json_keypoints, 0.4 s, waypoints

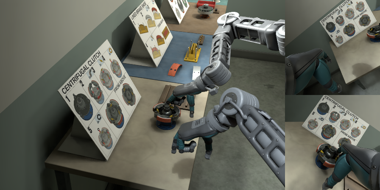R 440 -231 52, 16 2 -99, 94 -30 14, 66, tips 15 -7 124, 15 104 124, 7 43 74, -10 40 66. L 469 119 159, 0 1 -100, -95 30 0, 56, tips 15 2 124, 15 -95 126, 6 -43 74, -10 -40 66. Base. Camera 656 793 802, -6 -84 -55, -100 7 1
{"right": {"points": [421.7, -233.3, 170.4, 399.7, -218.4, 45.7, 481.0, -244.6, 58.0], "thumb": [14.9, -7.5, 124.1], "index": [15.2, 104.4, 123.8], "middle": [6.6, 43.2, 74.0], "ring": [-9.6, 39.8, 66.1]}, "left": {"points": [468.9, 118.2, 279.3, 432.5, 130.2, 159.4, 504.9, 107.5, 159.2], "thumb": [15.3, 1.7, 124.0], "index": [14.9, -95.0, 125.6], "middle": [6.2, -43.5, 74.4], "ring": [-9.8, -40.2, 66.1]}, "base": [0.0, 0.0, 0.000]}

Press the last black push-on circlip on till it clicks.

{"right": {"points": [419.0, -235.3, 170.9, 397.4, -220.6, 46.2, 477.8, -247.7, 58.6], "thumb": [15.0, -7.6, 124.0], "index": [11.1, 102.3, 123.8], "middle": [6.6, 43.2, 74.2], "ring": [-9.6, 39.8, 66.2]}, "left": {"points": [469.1, 116.7, 279.4, 433.1, 128.9, 159.5, 504.9, 106.4, 159.2], "middle": [6.3, -43.5, 74.5], "ring": [-9.8, -40.2, 65.8]}}
